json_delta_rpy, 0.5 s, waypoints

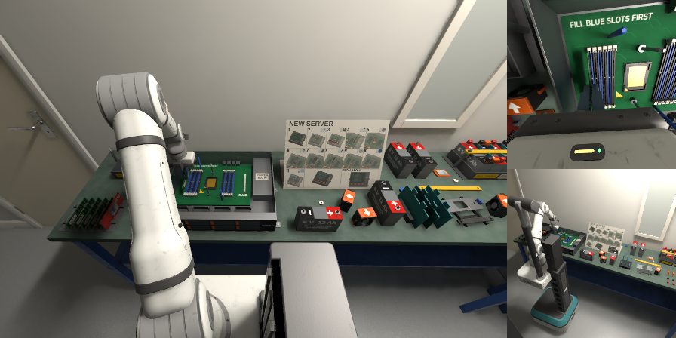R 217 -544 64, 0 0 -100, -100 1 0, 3. Base. Head -90 46. Camera -76 69 737, 0 -70 -72, -100 0 0

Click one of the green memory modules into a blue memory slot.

{"arm": {"position": {"x": -1.9, "y": 0.0, "z": -13.1}, "rotation": {"roll": 0.0, "pitch": 0.0, "yaw": 0.5}, "grip": 0.00}}
